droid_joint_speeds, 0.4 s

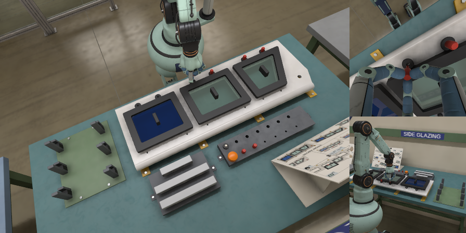R joints 16 -6 139 4 38 -47, 258 -75 99, 0 0 -100, 88 48 0, 11, tips 0 -14 131, 11 6 132, -11 6 131. Torso joints 232. Base. Camera 809 -328 866, -46 11 -88, 43 90 -11

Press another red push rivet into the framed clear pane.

[0.00, 0.05, 0.02, 0.01, -0.07, -0.01, 1.00, 0.000, 0.009, -0.007, -0.012, -0.007, -0.013, 0.010, -0.009, -0.011, 0.000, 0.000, 0.000, 0.000]
